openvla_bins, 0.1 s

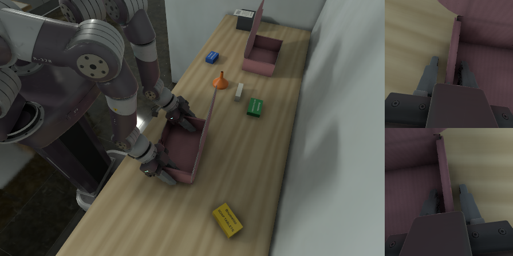R -66 164 738, 56 64 53, -24 74 -63, 36. L 3 -15 868, 62 55 55, -26 81 -52, 36. Base. Camera 714, 0 -60 -80

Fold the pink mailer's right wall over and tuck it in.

129 119 116 128 128 128 98 129 119 116 128 128 128 97 128 128 128
